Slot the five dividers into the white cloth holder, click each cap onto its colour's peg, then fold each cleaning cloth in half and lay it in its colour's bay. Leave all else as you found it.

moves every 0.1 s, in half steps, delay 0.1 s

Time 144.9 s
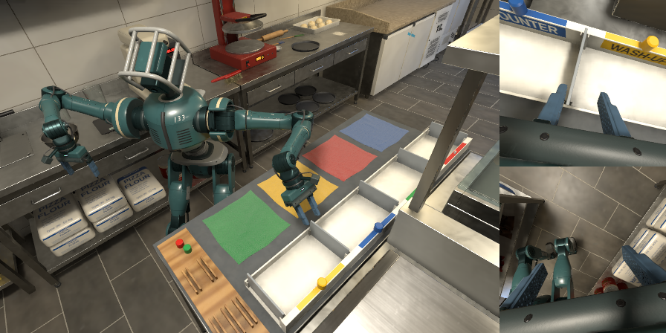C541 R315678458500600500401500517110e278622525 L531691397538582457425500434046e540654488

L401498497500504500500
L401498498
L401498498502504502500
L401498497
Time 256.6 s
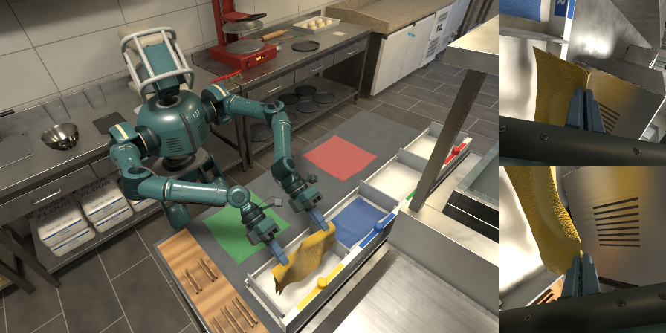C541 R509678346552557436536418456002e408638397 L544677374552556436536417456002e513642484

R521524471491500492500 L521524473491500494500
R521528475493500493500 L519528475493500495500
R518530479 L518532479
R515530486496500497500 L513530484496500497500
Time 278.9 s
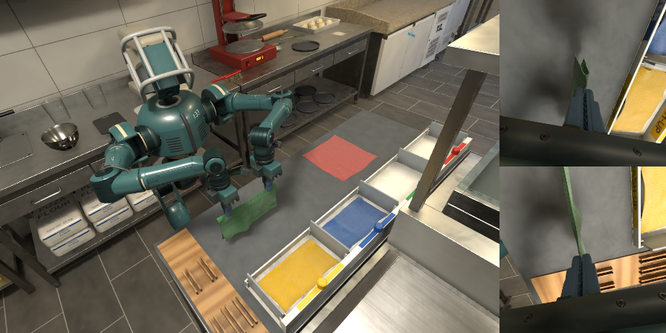C541 R467680396506600493564491424002e390630390 L503679424505600494563492423003e522635498

R507490493 L505490493
hold
L500500500
hold
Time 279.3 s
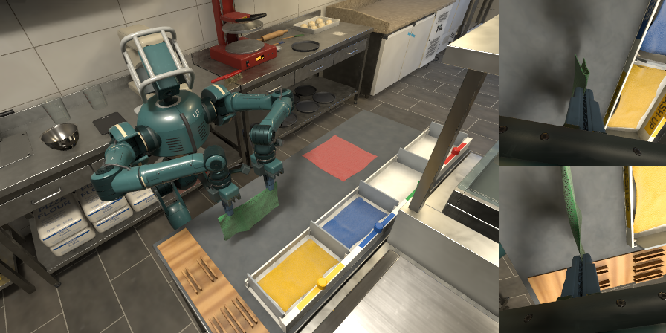C541 R468678395506599492564490424002e391629391 L504678423506600493563491423003e521634497

hold
hold
hold
hold
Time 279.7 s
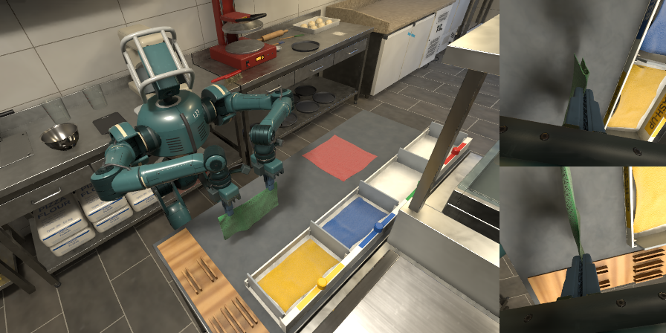C541 R468678395506599492564490424002e391629391 L504677423506600493563491423003e521634497

B500501500
B500504500
B500507500
B500510500
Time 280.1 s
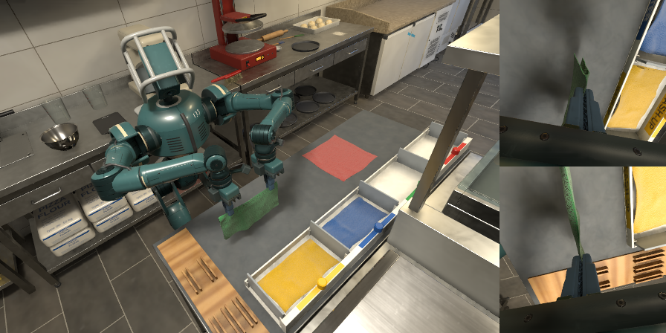C541 R469678396507599492564490423002e392629392 L505677424506600493563491423003e522634498

B500512500
B500515500
B500517500
B500519500
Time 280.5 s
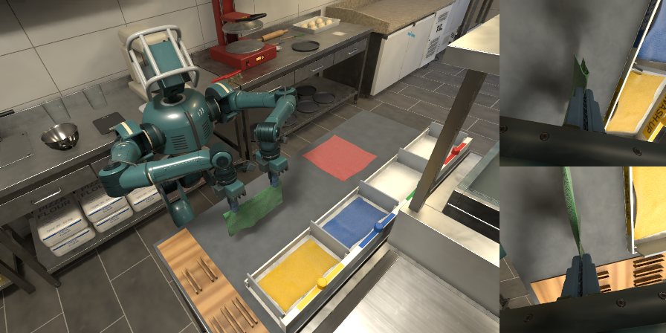C541 R474678400507599492564490423002e397629395 L509678427506600493563491423003e527634502

B500521500
B500523500
B500526500
B500528500
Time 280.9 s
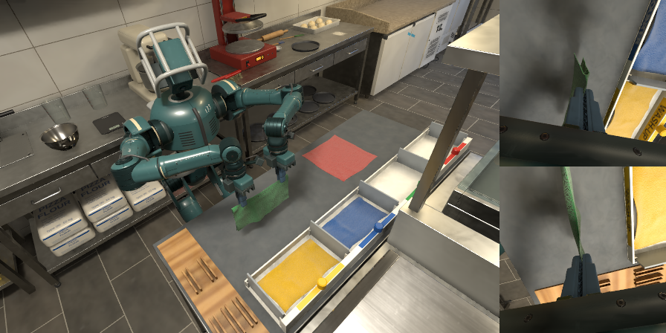C541 R481678406507599492564490424002e404629402 L516678433506600493563491423003e534634508

B500530500
B500531500
B500533500
B500534500
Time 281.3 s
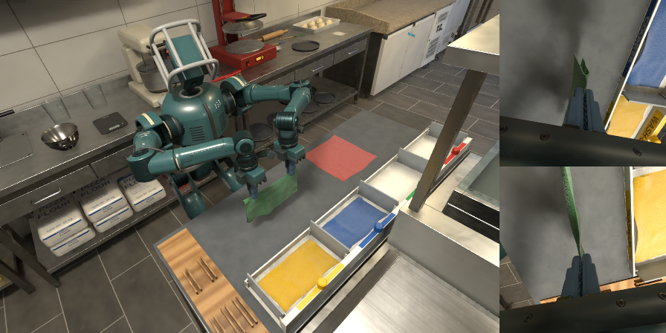C541 R491678414507599492564490424002e414629410 L526678442506600493563491423003e544634517

B500536500
B500537500
B500538500
B499539500
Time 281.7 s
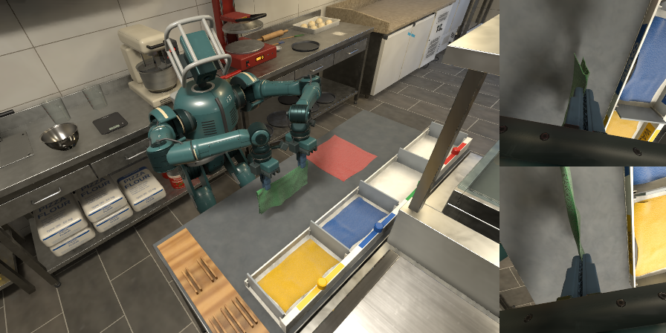C541 R503678424506599492564490424002e426629420 L538678452506600493563491423003e556634526

B499540500
B500541500
B500541500
B500542500
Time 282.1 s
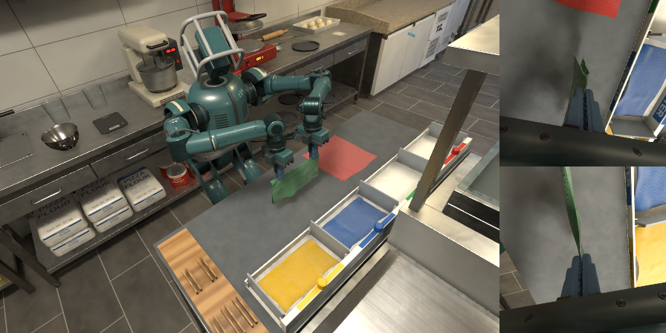C541 R516678435506599492564490424002e438629431 L551678463506600493563491423003e569634537

B500542500
B500542500
B500542500
B500542500
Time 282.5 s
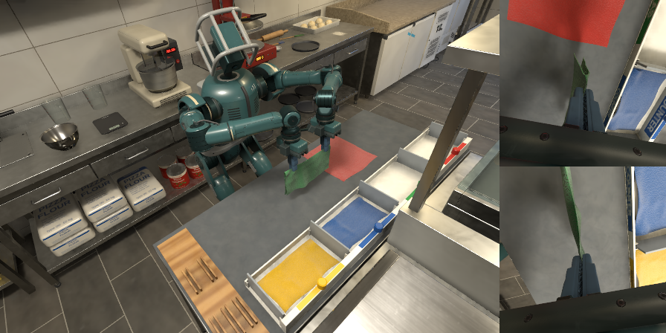C541 R529678446506599492564490424002e452629442 L565678474506600493563491423003e582634549

B500542500
B500541500
B500540500
B500539500
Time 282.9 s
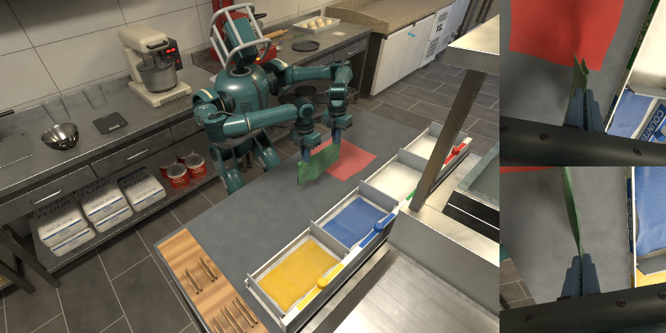C541 R542678457506599492564490424002e465629453 L578678485506600493563491423003e595634560

B500539500
B500538500
B500536500
B500535500
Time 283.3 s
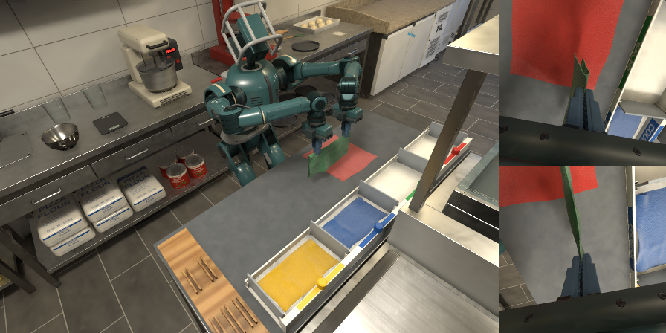C541 R555678468506599492564490424002e477629463 L590678495506600493563491423003e607634570

B500533500
B499532500
B499530500
B500528500
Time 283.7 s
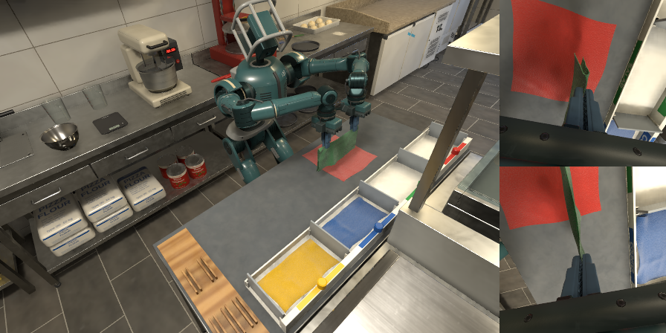C541 R565678476506599492564490424002e487629472 L600678504506600493563491423003e618634579

B500526500
B500524500
B500522500
B500520500
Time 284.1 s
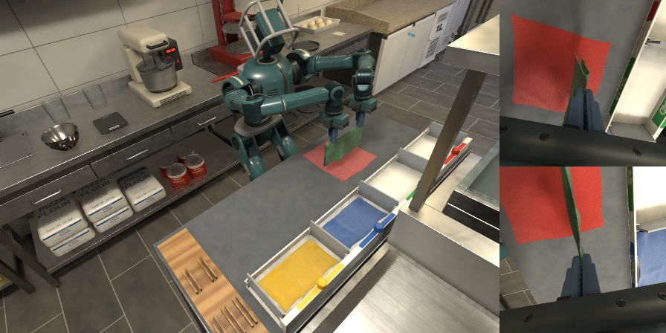C541 R573678483506599492564490424002e495629478 L608677511506600493563490423003e625634585

B500518500
B500515500
B500513500
B500510500
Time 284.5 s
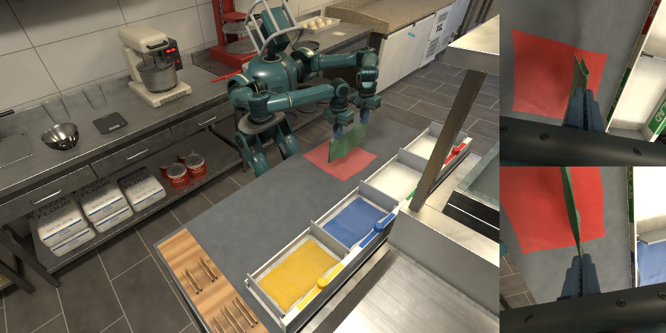C541 R578678487506599492564490424002e500629483 L613678515506600493563491423003e631634589

B500508500
B500505500
hold
hold
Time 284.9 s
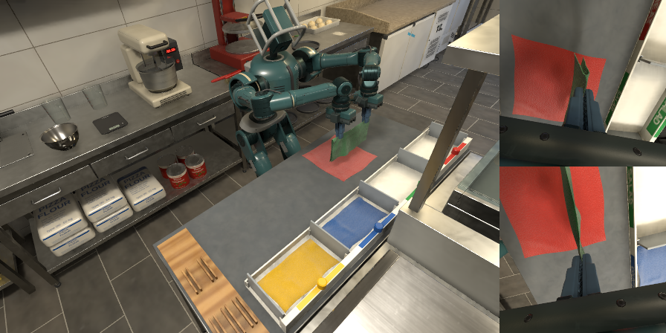C541 R580678489506599492564490424002e502629484 L615678516506600493563491423003e632634591

R500500498 L500500498
R508498491496500497500 L506498491496500497500
R515496482493500495500 L513496482493500495500
R521494473491500492500 L521494473489500492500
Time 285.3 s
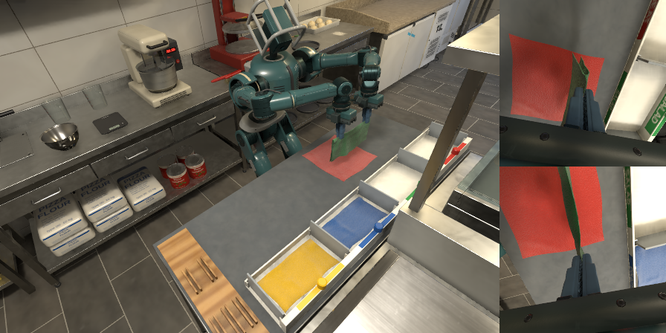C541 R581678487508599489563487424002e502629484 L616677514508599491563488423003e632634591

R526492466490500490500 L526492466488500490500
R531492463488500488500 L529492463486500487500
R531490461486500487500 L529492461484500487500
R531490463486500487500 L529490461484500489500
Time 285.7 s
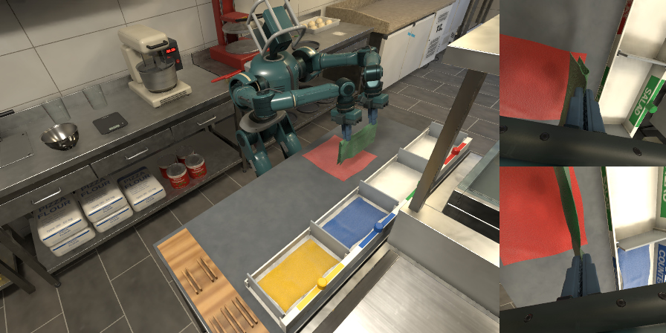C541 R587676479516597481562476425002e504629485 L622676507516597481562475425003e631634589

R531490463486500489500 L529490463486500489500
R531492463486500489500 L529492463486500487500
R531492461486500487500 L529492463486500487500
R529494463486500487500 L529492461484500489500
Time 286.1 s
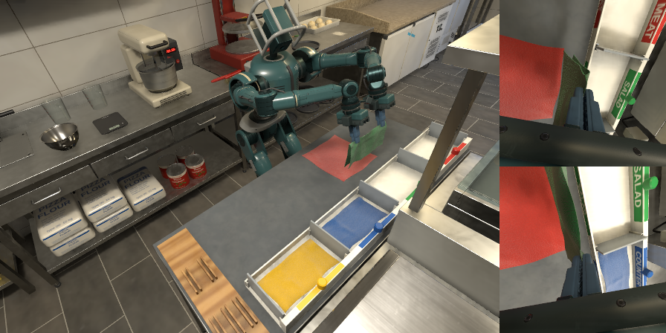C541 R593675471523593472559463428002e506629486 L628674499524593472559463428003e630633587

R529494463486500487500 L529494461484500489500
R531496463486500487500 L529496463484500487500
R531496461484500487500 L529498463484500487500
R531498461484500487500 L531498463484500487500
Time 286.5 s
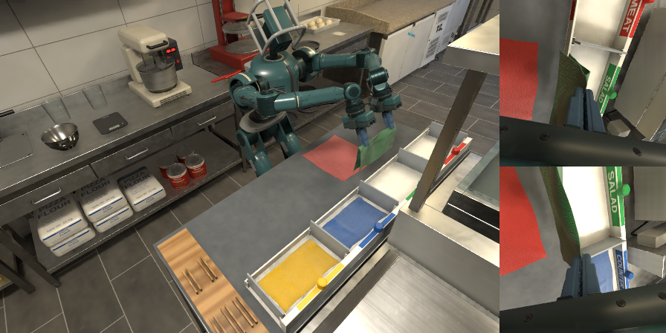C541 R599674463531587462556451433002e508630486 L634673491532587462555450433003e629634586

R533498463484500485500 L531498463484500487500
R533500463484500485500 L531500461482500487500
R531500463484500487500 L529502461482500487500
R531502463484500487500 L529502463484500487500
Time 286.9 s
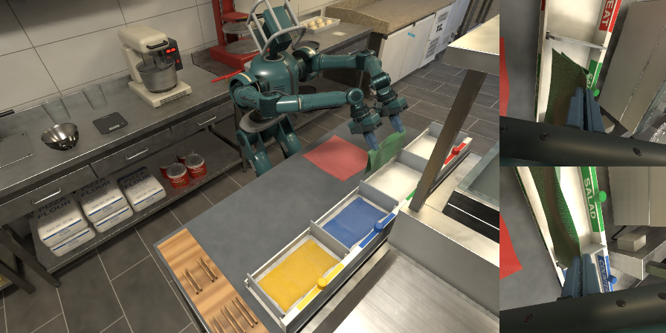C541 R606674455539579453550439439002e510632487 L641673483540578452550438440003e628636584

R531504465484500487500 L529502464484500487500
R531504465484500487500 L529504464484500487500
R531504465486500487500e515510505 L529508464486500489500
R529508463488500488500e519510505 L527510464488500490500
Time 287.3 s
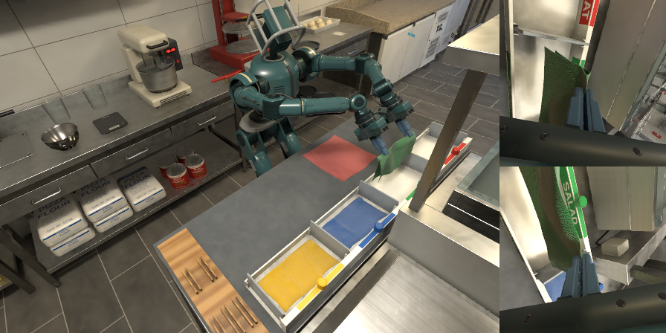C541 R612675448545570445544428446002e513635487 L647674476546569444544428447003e627639581

R529510464488500490500 L528510466488500490500
R528510466488500490500 L526510466488500490500
R530510467488500488500 L528512466487500492500
R528512466488500488500 L526512466487500492500
